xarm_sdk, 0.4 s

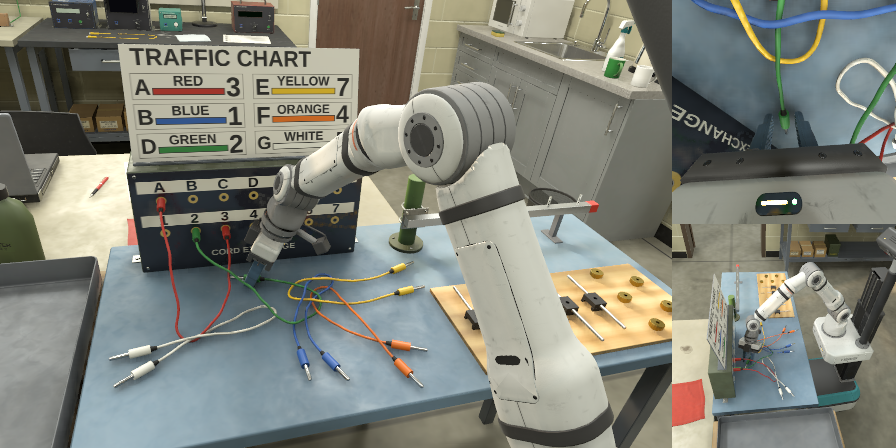R 641 218 876, 18 32 -93, -86 51 0, 30. Base. Camera -108 362 1464, 79 -33 -52, -34 -94 8
arm.set_servo_cartesian([640.8, 217.9, 876.1, 179.8, 21.7, -120.4])
arm.set_gripper_position(233)
base.move(0.0, 0.0, 0.0)

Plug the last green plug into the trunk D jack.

arm.set_servo_cartesian([641.0, 218.3, 875.8, 179.8, 21.7, -120.4])
arm.set_gripper_position(1)
base.move(0.1, 0.0, 0.0)
